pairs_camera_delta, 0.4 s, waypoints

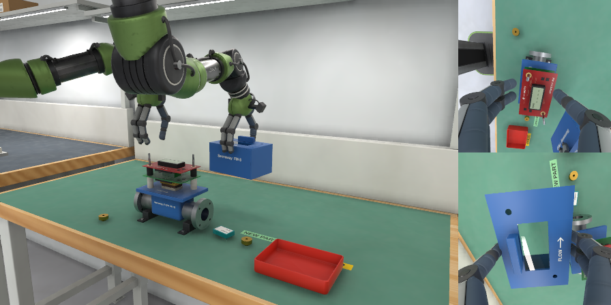R 35 -23 1018, -1 98 21, -65 15 -75, 97, tips 0 -56 145, 12 58 147, -12 58 147. L -213 -45 973, -1 98 21, 49 -18 86, 58, tips 0 38 145, 12 -37 147, -12 -37 147. Base. Camera 404, 0 -98 -21

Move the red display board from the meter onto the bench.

R: position x=+34 y=+91 z=+30 rotation rx=+0.4 ry=+1.2 rz=+0.4 grip=-15 thumb thumb_x=+0 thumb_y=+16 thumb_z=+1 index index_x=+0 index_y=-13 index_z=+1 middle middle_x=+0 middle_y=-13 middle_z=+1 | L: position x=+50 y=+16 z=-12 rotation rx=+0.0 ry=+2.8 rz=+0.3 grip=+1 thumb thumb_x=+0 thumb_y=+0 thumb_z=+0 index index_x=+0 index_y=+0 index_z=+0 middle middle_x=+0 middle_y=+0 middle_z=+0 | base forward=+0 left=+0 turn_left=+0.0
